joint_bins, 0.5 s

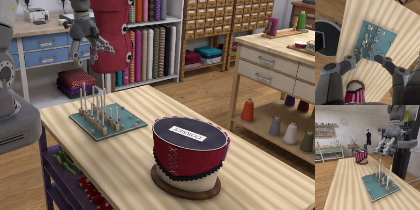R joints -31 26 2 100 -19 60 7, 536 298 1058, 5 1 -100, 98 20 5, 35, tips 0 -30 176, 30 125 156, 0 28 178, -30 125 156. Torso joints 820. Base. Camera -201 -898 1520, 63 65 -42, 73 -68 4

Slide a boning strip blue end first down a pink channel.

112 151 115 125 137 106 195 59 128 128 128 128 128 128 128 128 128 128 128 128 128 128 128 128
